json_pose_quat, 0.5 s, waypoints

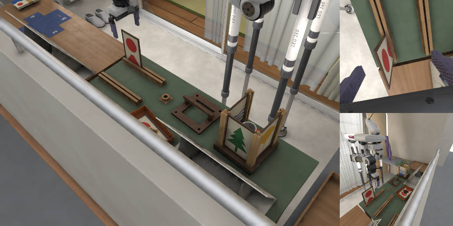R 577 -420 274, 0 0 -100, 100 -8 0, 110. Base. Camera 1307 488 1060, -47 -44 -76, -64 76 -5
{"arm": {"position": [0.577, -0.420, 0.274], "rotation": [0.000, 0.735, 0.678, -0.001], "gripper": 0.110}, "base": [0.000, 0.000, 0.000]}

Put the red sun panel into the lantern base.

{"arm": {"position": [0.551, -0.446, 0.247], "rotation": [0.000, 0.733, 0.681, -0.001], "gripper": 0.070}}
